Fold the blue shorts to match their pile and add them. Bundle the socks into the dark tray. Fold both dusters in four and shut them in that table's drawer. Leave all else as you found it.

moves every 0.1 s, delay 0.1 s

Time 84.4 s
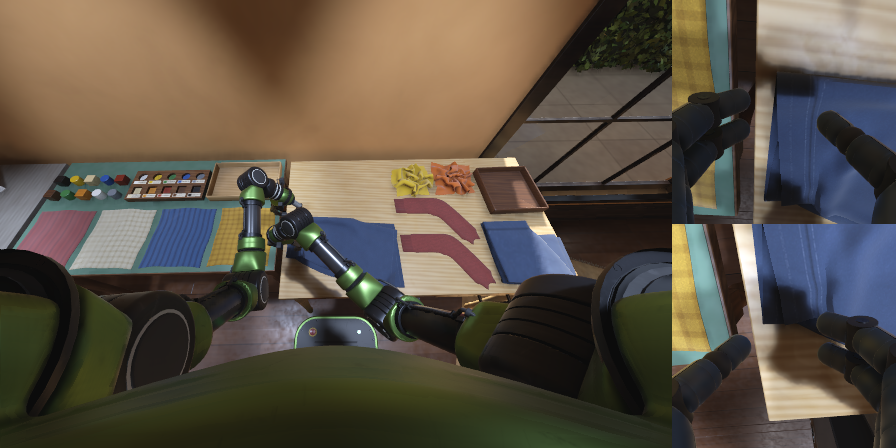C562 R453696332500600509600500501045t500468646i512530647m488531646e533648268 L450697372500600509600500501045t500532646i512469646m488469646e442647280 E500562

R499501499
hold
hold
hold
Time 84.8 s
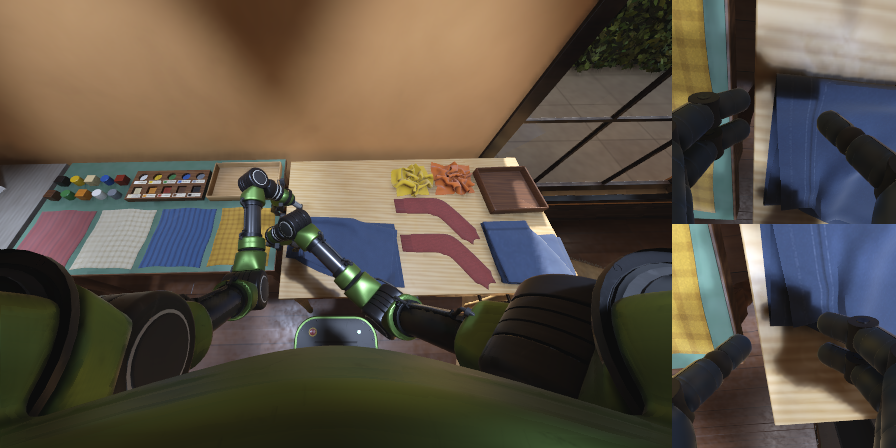C562 R452698333500600508600500501045t500469646i512531647m488531646e533648269 L450698372500600509600500501045t500532646i512469646m488469646e441647281 E500562

hold
R502502499500500499500t500498500i500501500m500501501 L501502498499500500500
R503506499t500496500i500504500m500504501 L502506497
R505510500500500498500m500504500 L503510496498500499500
R506514500500500498500t500497500 L503513495498500498500
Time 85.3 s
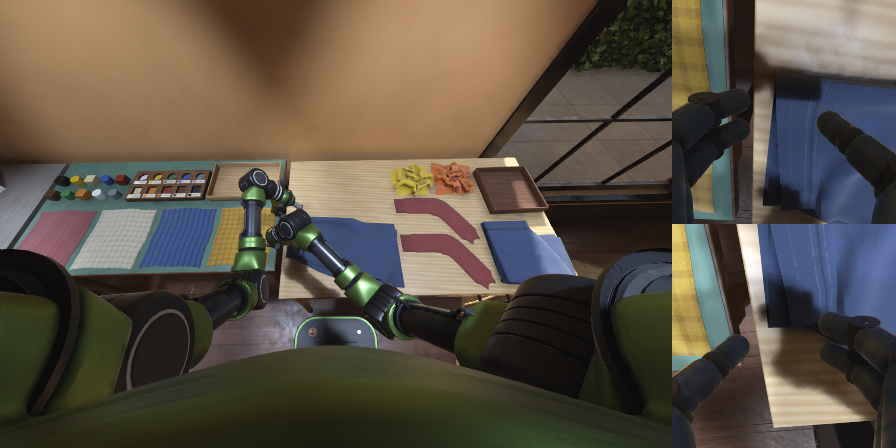C562 R452700333500600508600499501049t500466646i512532647m488532647e533648269 L450700372500600508600500501045t500532646i512469646m488469646e442647281 E500562

R506516500500500498500t500496500i500504500m500504500 L503516495497500498500
R506517500500500498500 L503517496497500498500
R505517500499500498500t500494500i500506500m500505500 L503517496497500498500
R504517500499500498500t500497500i500504500 L503516497497500498500
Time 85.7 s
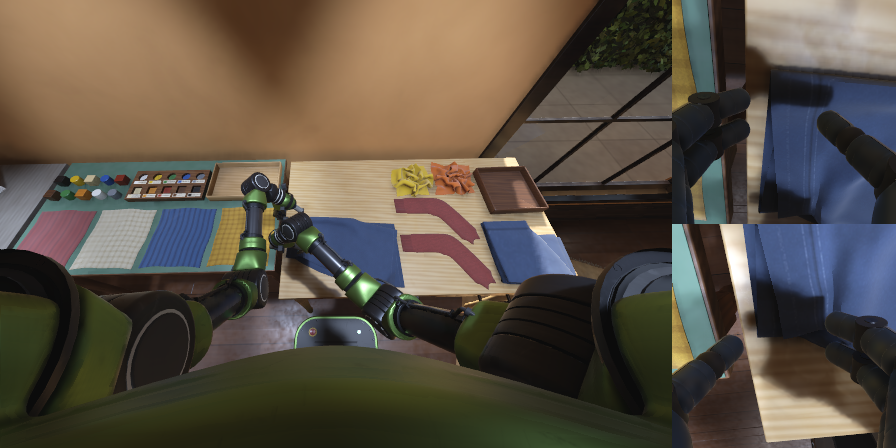C562 R454705333503600508600497501057t500463646i512536647m488536647e533648269 L451705370503600504600497501045t500532646i512469646m488469646e441646281 E500562

R503517499499500498500t500494500i500506500m500506500 L502516497497500498500
R502517499500500498500 L502517498497500499500
R501517499m500503500 L501517498498500499500
R501516499500500499500 L501517499
